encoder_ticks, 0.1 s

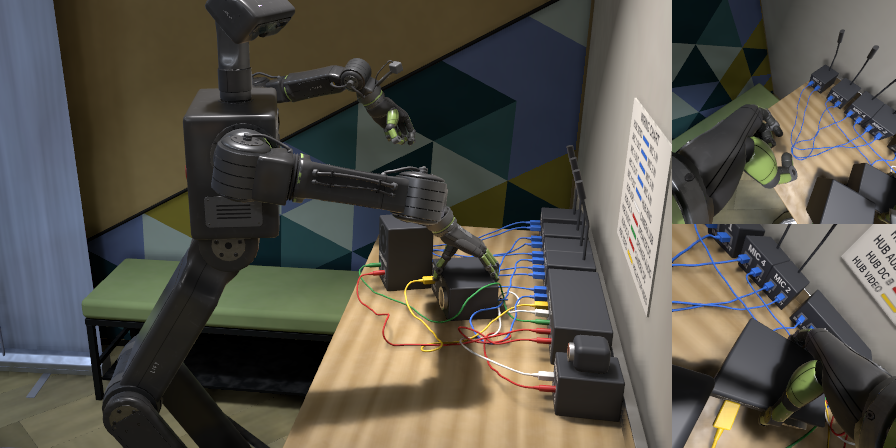R joints 79 0 -106 79 -137 73 -83, 514 83 63, -1 0 -100, 100 -7 -1, 96, tips 16 -19 119, 22 105 122, 5 105 125, -12 107 121, -27 107 100. L joints 138 96 -124 126 -109 76 -82, 420 391 293, 29 -47 -84, -60 -77 23, 16, tips 17 -25 106, 17 -70 108, 6 -44 74, -10 -40 66, -22 -39 60. Torso joints 461. Base. Camera 119 -1508 794, 6 94 -35, 100 -6 0
2945,2050,840,2944,494,2877,1107,96,16,-19,119,22,105,122,5,105,125,-12,107,121,-27,107,100,3623,3135,638,3476,812,2913,1110,16,17,-25,106,17,-70,108,6,-44,74,-10,-40,66,-22,-39,60,461,0,0,2048

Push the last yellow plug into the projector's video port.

2943,2047,839,2932,494,2892,1121,94,13,-3,123,21,99,125,5,94,127,-12,99,123,-28,100,105,3623,3133,637,3476,812,2912,1111,17,17,-25,107,17,-70,108,6,-44,74,-10,-40,66,-21,-39,59,461,0,0,2048
